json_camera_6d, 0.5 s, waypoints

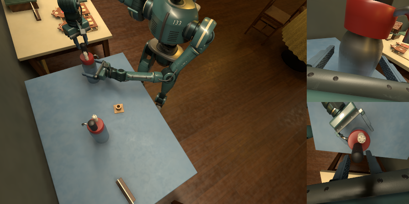R -374 -304 796, -14 46 88, -64 64 -43, 39. L -399 -217 936, -96 -26 6, 25 -84 49, 110. Base. Camera 1768, 15 -45 -88
{"right": {"position": [-0.374, -0.304, 0.796], "rotation": [0.758, 0.620, -0.200, -0.636, 0.638, -0.435], "gripper": 0.039}, "left": {"position": [-0.399, -0.217, 0.936], "rotation": [0.075, -0.483, -0.872, 0.254, -0.837, 0.485], "gripper": 0.110}, "base": [0.000, 0.000, 0.000]}

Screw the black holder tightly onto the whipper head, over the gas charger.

{"right": {"position": [-0.365, -0.331, 0.745], "rotation": [0.758, 0.622, -0.195, -0.635, 0.638, -0.435], "gripper": 0.068}, "left": {"position": [-0.328, -0.198, 0.932], "rotation": [0.076, -0.484, -0.872, 0.254, -0.836, 0.486], "gripper": 0.110}, "base": [0.000, 0.000, 0.000]}
